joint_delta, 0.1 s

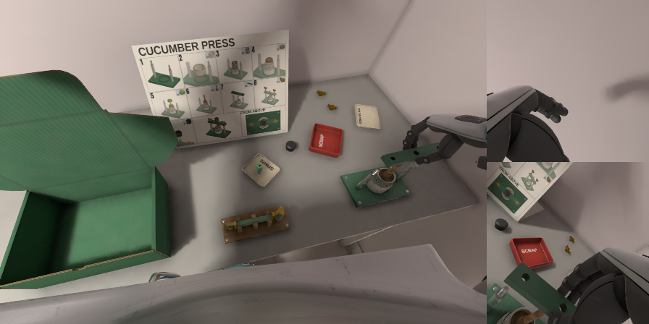R joints -36 56 48 134 64 -71 13, 338 -430 173, 0 -1 -100, 100 7 0, 22, tips 16 29 124, 23 65 126, 5 66 125. L joints 111 12 -45 78 47 -94 35, 580 61 601, 42 -11 -90, -87 22 -44, 96, tips 15 12 123, 21 -106 124, 4 -106 125. Torso joints 341. Base. Camera 125 -8 561, 52 -6 -85, -12 -99 0

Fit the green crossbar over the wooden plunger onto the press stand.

R496491478507487517491485t504531487i497479492m500489496
